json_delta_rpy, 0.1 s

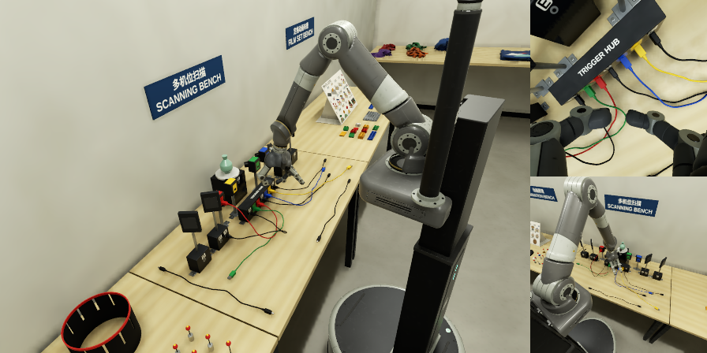R 580 118 146, 19 9 -98, -45 -88 -17, 17, tips 0 -21 158, 30 125 157, 0 19 160, -30 125 157. Base. Camera -272 1027 956, 60 -60 -52, -74 -67 -8

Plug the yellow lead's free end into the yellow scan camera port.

{"arm": {"position": {"x": -4.5, "y": -22.7, "z": -3.2}, "rotation": {"roll": -0.3, "pitch": 1.1, "yaw": -4.5}}}
